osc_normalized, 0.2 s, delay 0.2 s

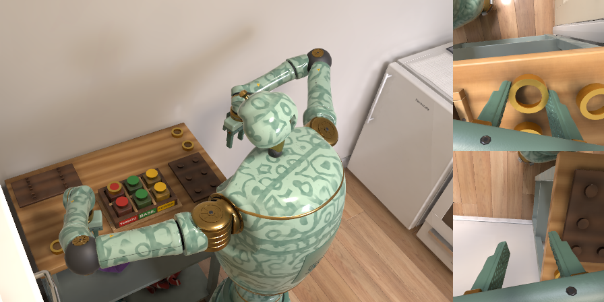R 363 -237 992, 1 1 -100, 0 100 1, 53. L 455 369 880, 0 -1 -100, 58 81 -1, 47. Base. Camera -378 824 2238, 41 -57 -71, -74 -66 10

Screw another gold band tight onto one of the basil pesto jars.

[0.000, 0.000, 0.000, 0.000, 0.000, 0.000, 0.04, -0.005, -0.088, 0.209, -0.001, -0.005, 0.161, 0.33, 0.000, 0.000, 0.000]
